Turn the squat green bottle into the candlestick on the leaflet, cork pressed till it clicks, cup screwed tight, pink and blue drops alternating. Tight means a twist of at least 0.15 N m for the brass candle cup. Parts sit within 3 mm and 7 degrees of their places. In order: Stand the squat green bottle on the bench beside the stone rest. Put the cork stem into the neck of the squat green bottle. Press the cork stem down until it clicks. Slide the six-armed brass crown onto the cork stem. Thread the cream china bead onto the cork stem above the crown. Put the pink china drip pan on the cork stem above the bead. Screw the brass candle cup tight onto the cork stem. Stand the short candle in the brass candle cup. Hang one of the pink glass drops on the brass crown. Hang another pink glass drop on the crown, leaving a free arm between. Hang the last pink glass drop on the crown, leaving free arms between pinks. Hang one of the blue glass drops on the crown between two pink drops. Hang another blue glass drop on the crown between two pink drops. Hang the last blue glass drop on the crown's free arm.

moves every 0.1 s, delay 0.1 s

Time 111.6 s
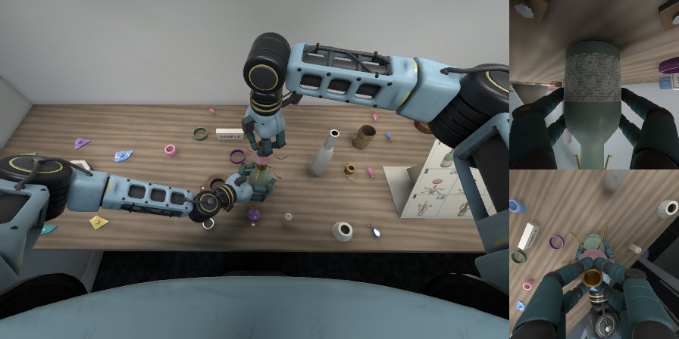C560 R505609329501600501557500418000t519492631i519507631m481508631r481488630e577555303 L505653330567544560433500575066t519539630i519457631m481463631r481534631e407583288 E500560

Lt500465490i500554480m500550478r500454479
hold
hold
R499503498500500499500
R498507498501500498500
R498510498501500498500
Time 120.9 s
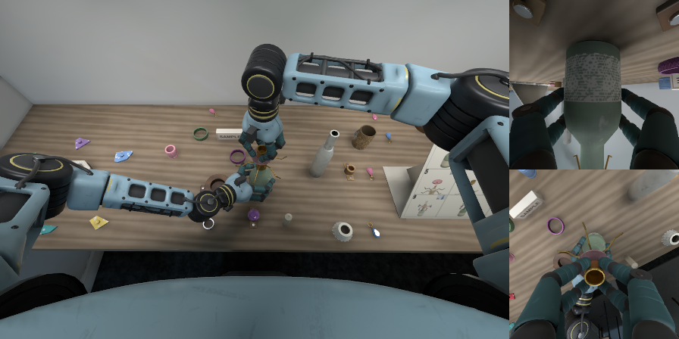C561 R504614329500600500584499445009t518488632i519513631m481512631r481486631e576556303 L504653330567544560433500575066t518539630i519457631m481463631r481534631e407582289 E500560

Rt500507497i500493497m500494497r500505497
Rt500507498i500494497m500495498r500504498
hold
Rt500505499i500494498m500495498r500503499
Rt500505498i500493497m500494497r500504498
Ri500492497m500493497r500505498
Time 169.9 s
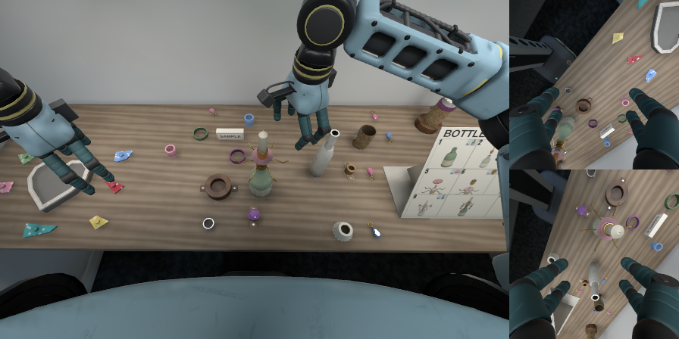C560 R524590327499600502450498586066t518460626i519542628m481544630r481458627e591551298 L419588305500600499433501575096t518556631i519444631m481444631r481556631e372547246 E500560

R551520495500460498500t500512488i500486485m500486484r500513486
R550521495500459498500t500509492i500490489m500488488r500510490
R552521496501460499500t500502497i500492493m500492492r500507494
R554522495500460498500t500502498i500498497m500497497r500502497
R558524495501462498500t500502499i500498498m500498498r500502498
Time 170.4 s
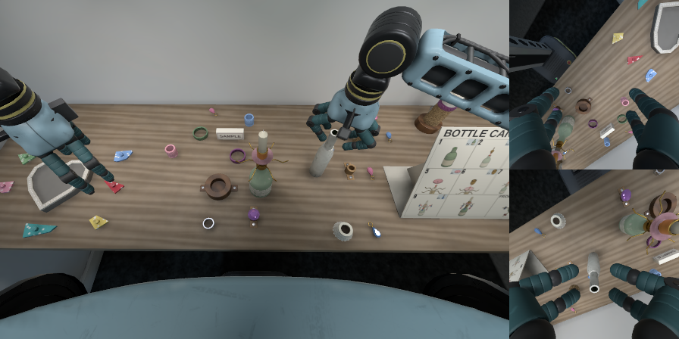C560 R547600325499600502408498540034t518475610i519525610m481526611r481475611e609555283 L419588305500600499433501575096t518556631i519444631m481444631r481556631e372547246 E500560

R558524494501464498500t500500499i500501500m500501500r500499500
R553521495501470499500t500505497i500492496m500492496r500508496
R544517495500477499500t500501500i500498500m500498499r500502500
R531512496500485499500t500506497i500492496m500492496r500508496
R520507498500491499500t500499501i500502501m500502500r500498501
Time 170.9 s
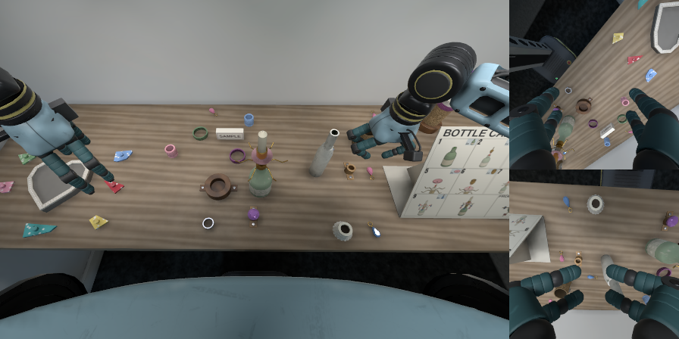C560 R570609323499600503400499494027t518478608i519521608m481522609r481479608e620555265 L419588305500600499433500575096t518556631i519444631m481444631r481556631e371548247 E500560

R510503499
R503501499
hold
hold
hold
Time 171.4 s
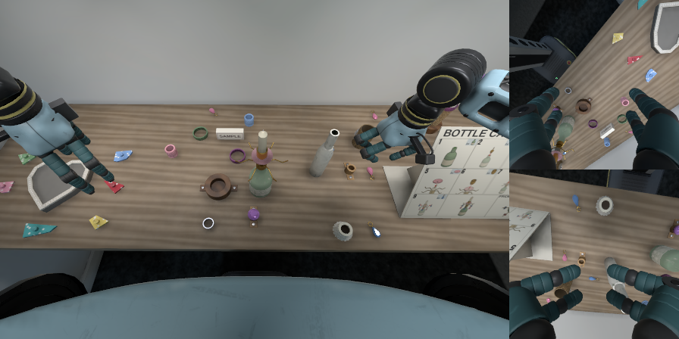C560 R573611323499600503401499488029t518477609i519523609m481523608r481477609e622555262 L419588305500600499433500575096t518556631i519444631m481444631r481556631e372548247 E500560

hold
hold
R499499500
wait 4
B505503500
B513510500
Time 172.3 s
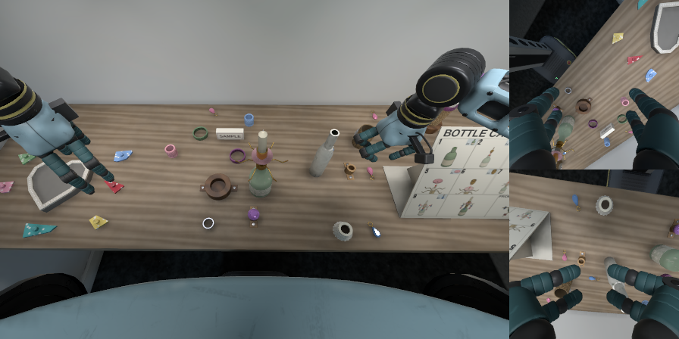C560 R573611323499600503401500488029t518477609i519523609m481523609r481477609e622555262 L419588305500600499433500575096t518556631i519444631m481444631r481556631e372548247 E500560

B523517500
B532523500
B539528500
B545533500
B550536500
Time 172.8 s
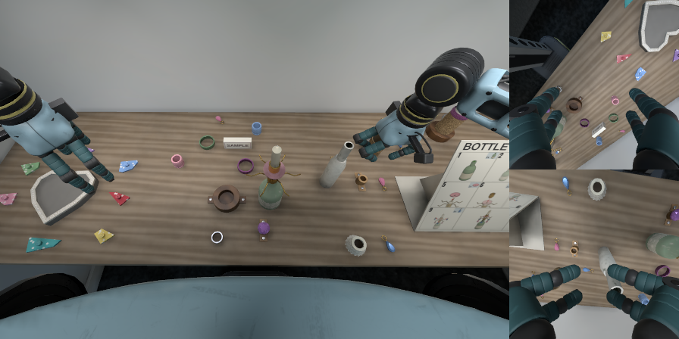C560 R573611323499600503401499488029t518477609i519523609m481523609r481477609e621555263 L419588305500600500433500575096t518556631i519444631m481444631r481556631e371548248 E500560

B552538500
B553538500
B552538500
B549536499
B545533499
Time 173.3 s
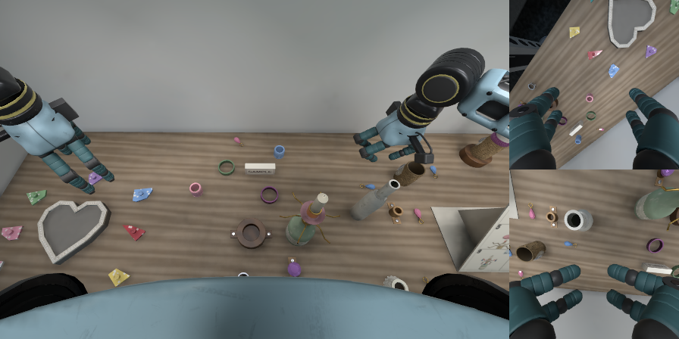C560 R573611323499600503401500488029t518477609i519523609m481523609r481477609e620555265 L419588305500600499433500575096t518556631i519444631m481444631r481556631e370548250 E500560

B540528500
B532523500
B523517500
B514511500
hold
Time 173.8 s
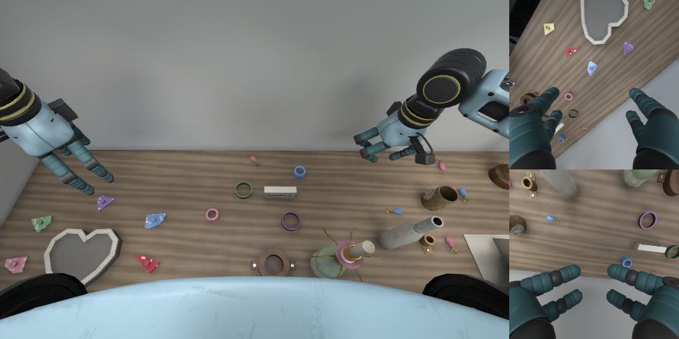C561 R573611322499600502401500488029t518477609i519523609m481523609r481477609e622554261 L419588304500600499433501575096t518556631i519444631m481444631r481556631e372547246 E500560

hold
hold
hold
hold
hold
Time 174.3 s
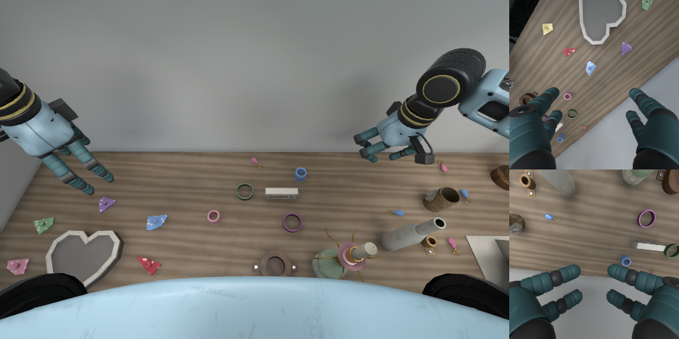C560 R573610323499600503401499488029t518477609i519523609m481523609r481477609e621555263 L419588305500600500433500575096t518556631i519444631m481444631r481556631e371548247 E500560

hold
hold
hold
hold
hold
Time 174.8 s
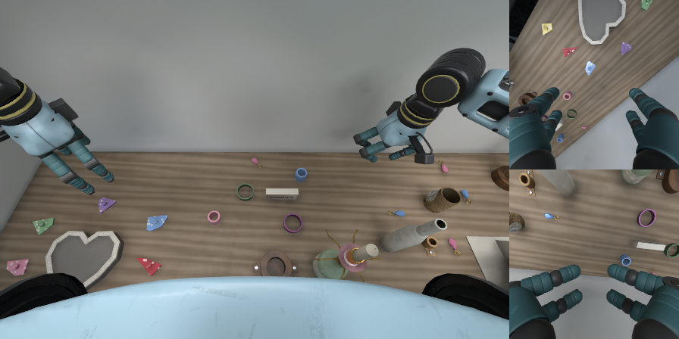C560 R573611323499600503401500488029t518477609i519523609m481523609r481477609e622555262 L419588305500600499433500575096t518556631i519444631m481444631r481556631e372548247 E500560

R501500499
R504502497
R510506494
R519512490
R528517486
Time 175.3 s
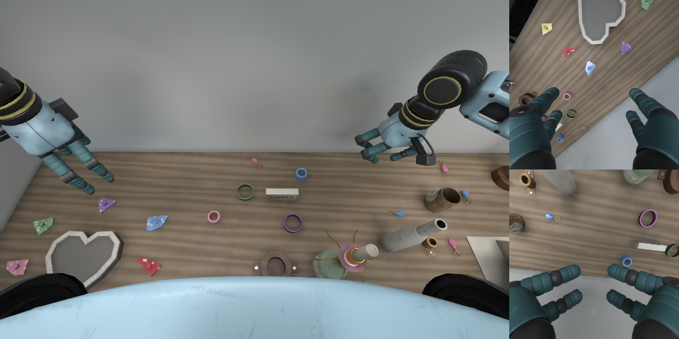C560 R574611323499600503401499488029t518477609i519523609m481523609r481477609e623555260 L419588305500600499433500575096t518556631i519444631m481444631r481556631e372548247 E500560

R538524481
R546529477
R552533474
R555534472
R556535472
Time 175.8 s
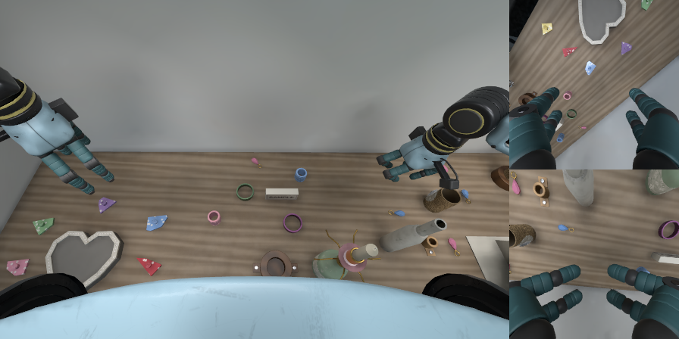C560 R591623314499600503401499488029t518477609i519523609m481523609r481477609e626552246 L419588305500600499433500575096t518556631i519444631m481444631r481556631e371548247 E500560

R556535473
R555535473
R555534473
R555534472
R555534472
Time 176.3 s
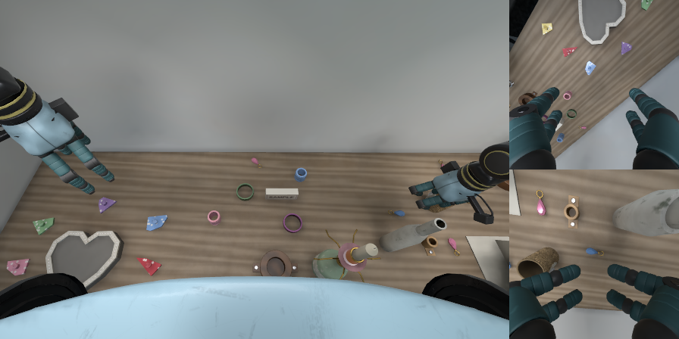C560 R617639302498600503401499488029t518477609i519523609m481523609r481477609e626547235 L419588305500600499433500575096t518556631i519444631m481444631r481556631e371548247 E500560

R556535472
R554534474
R548533477
R538531481
R524526488
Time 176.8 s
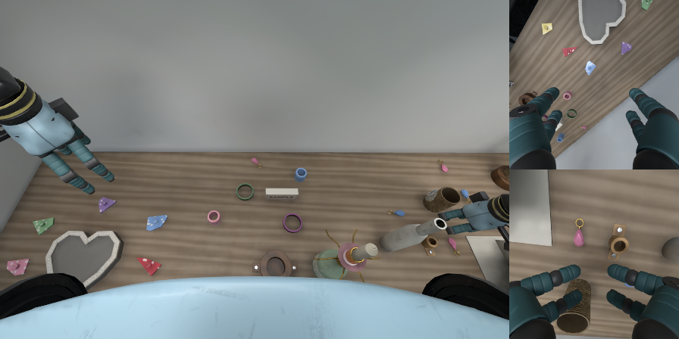C560 R641655291498600503401498488029t518477609i519523609m481523609r481477609e626548235 L419588305500600499433500575096t518556631i519444631m481444631r481556631e371548247 E500560

R511521493
R503513497
hold
hold
R499499500
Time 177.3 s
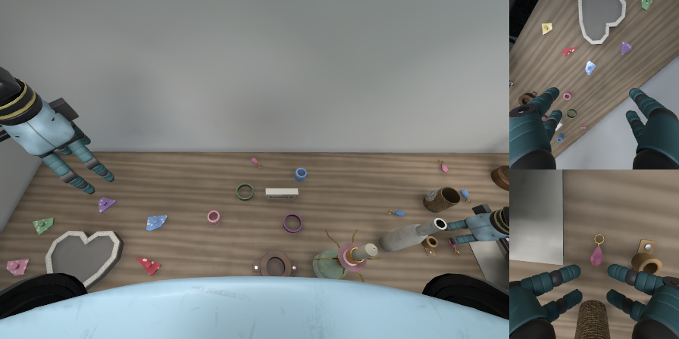C560 R647664287499600503401499488029t518477609i519523609m481523609r481477609e626552239 L419588305500600499433500575096t518556631i519444631m481444631r481556631e371548247 E500560

hold
hold
hold
R497508499500496499500
R495515499500492499500
R494520499500492499500
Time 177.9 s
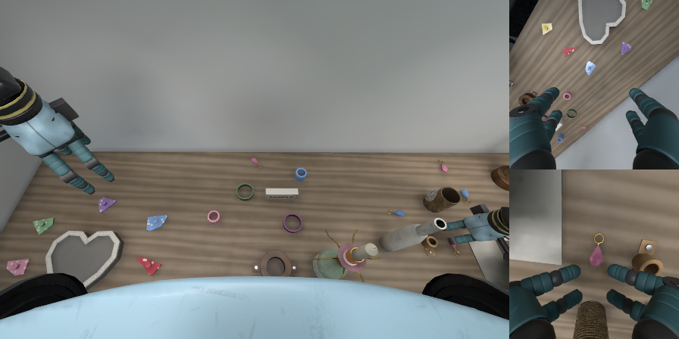C560 R647665288499600503401500486029t518477609i519523609m481523609r481477609e626552240 L419588305500600499433500575096t518556631i519444631m481444631r481556631e371548247 E500560

R495519500500494500500
R497516499500496500500
R499512500
R500507499
hold
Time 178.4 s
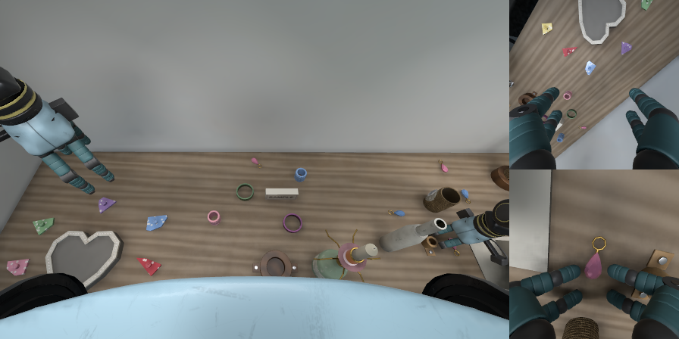C560 R646673288499600502402500478029t518477609i519523609m481523609r481477609e626557244 L419588305500600499433500575096t518556631i519444631m481444631r481556631e371548247 E500560

Rt500504501i500496501m500496501r500505500
hold
Rt500504501i500496501m500495501r500505500
Rt500504501i500496501m500495500r500505500
Rt500504501i500496501m500495500r500505500
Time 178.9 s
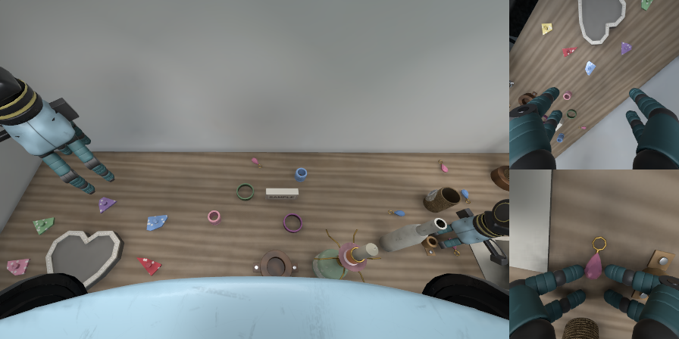C560 R646673288500600502402500478021t518481609i519519608m481519609r481482609e626557244 L419588305500600499433500575096t518556631i519444631m481444631r481556631e372548247 E500560

Rt500505501i500496501m500495500r500505500
Rt500500501i500500501m500495500r500505500
Rt500499500m500495500r500505500
Ri500501500m500495500r500505500
Rm500495500r500505500
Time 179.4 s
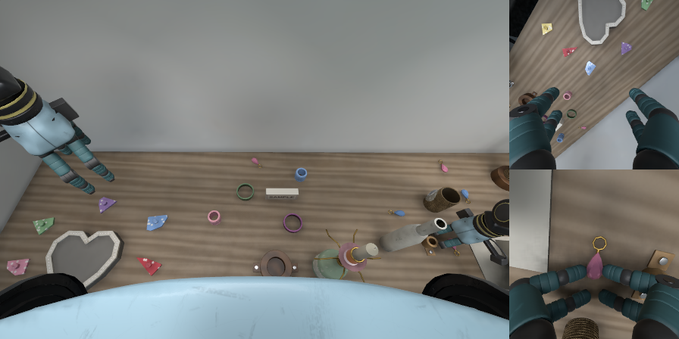C560 R646673288500600502402500478016t518484609i519517609m481513609r481488609e626557244 L419588305500600499433500575096t518556631i519444631m481444631r481556631e372548247 E500560

Rm500495500r500505500
Rm500495500r500505500
Rm500497500r500502500
Rt500501500i500498500m500499498r500501498
Rt500502499i500496499m500498497r500502497
hold
R500500499m500497498r500503498
R500497499
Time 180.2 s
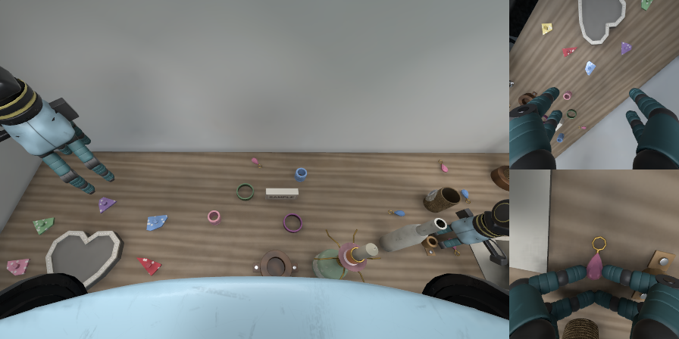C560 R646673288499600502402500478015t518484608i519516607m481507608r481494608e626558244 L419588305500600499433500575096t518556631i519444631m481444631r481556631e372548247 E500560

R500493499
R500489499
R499485499
R499480499
R499480499
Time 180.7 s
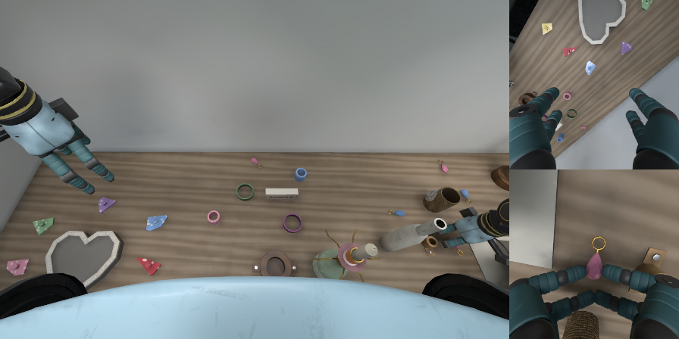C560 R646669288499600503402500478015t518484608i519516608m481507608r481494608e626555242 L419588305500600499433500575096t518556631i519444631m481444631r481556631e371548247 E500560

R499484500
R499491500
R500495499
R500498499
hold
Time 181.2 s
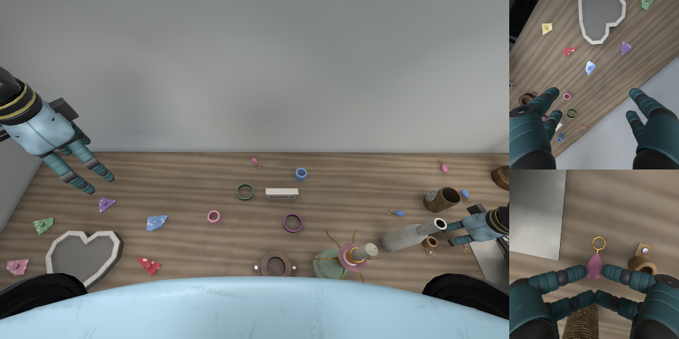C560 R646664288500600503402500478015t518484608i519516608m481507608r481494608e626552239 L419588305500600499433500575096t518556631i519444631m481444631r481556631e371548247 E500560

hold
R496494499499500501500
R493487499498500502500
R487475500496500504500
R482465501494500506500e500490485 Le501500500
R476456501493499508500
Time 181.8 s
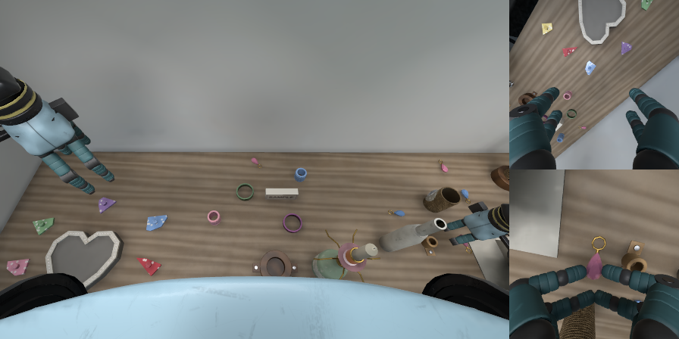C560 R643660288497600500402497478015t518484608i519516608m481507608r481494608e626550237 L419588305500600499433500575096t518556631i519444631m481444631r481556631e371548247 E500560

R474451501492499509500
R473448500491499509500
R472447501490499509500
R472446501490498510500
R472446501490498510500
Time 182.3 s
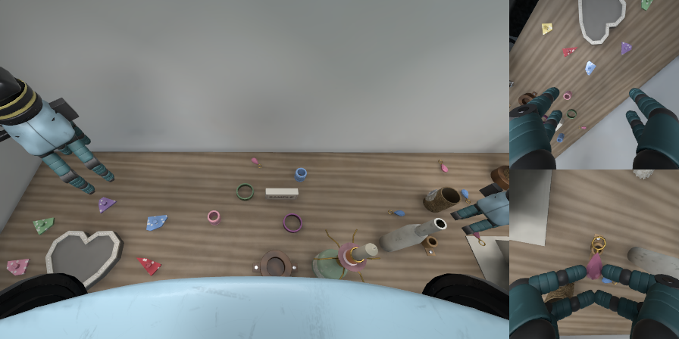C560 R633641288487599490404485478015t518484608i519516608m481507608r481494608e626545230 L419588305500600499433500575096t518556631i519444631m481444631r481556631e371548247 E500560

R472446501491499510500
R471449501490499510500
R464458501488497509500
R457469502486494508500
R448482503483491504500
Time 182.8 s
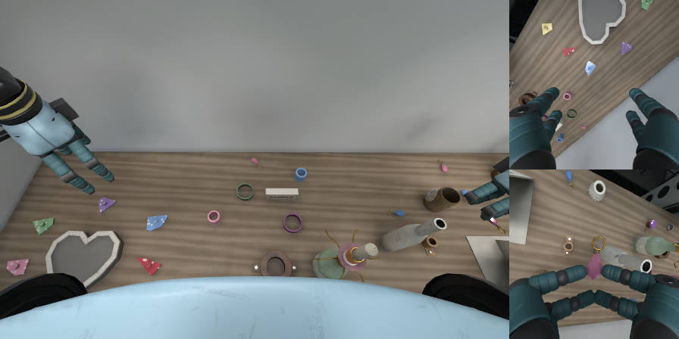C560 R619615289473593474408467479015t518484608i519516608m481507608r481494608e626544230 L419588305500600499433500575096t518556631i519444631m481444631r481556631e371548247 E500560

R443493503482489501500
R439499503482488499500
R438500502482487498500
R438500502482487497500
R438500502483486496500e483526558
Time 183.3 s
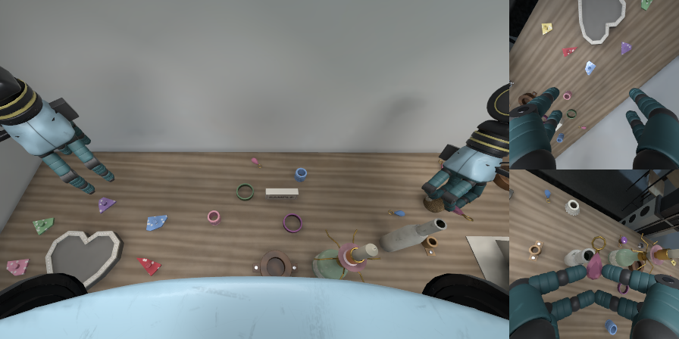C560 R597611290477583449412460475015t518484608i519516608m481507608r481494608e626552247 L419588305500600499433500575096t518556631i519444631m481444631r481556631e371548247 E500560

R438501502485486493500e476523561
R439502502486485490500e468515565
R440507502489485487500e460513565
R441513501492485486500e453510562
R445524500495487487500e448506557
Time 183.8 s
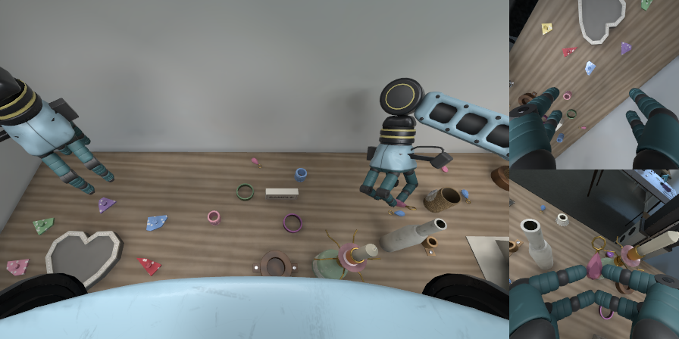C560 R567612291503567426414464464015t518484608i519516608m481507608r481494608e614561275 L419588305500600499433500575096t518556631i519444631m481444631r481556631e371548247 E500560

R449532500497488488500t500502500i500496497e443501552
R452537500498490488500e438499546
R454538500499490488500e431499540
R458538497499491489500e430502531
R464536495500492491500e437508520
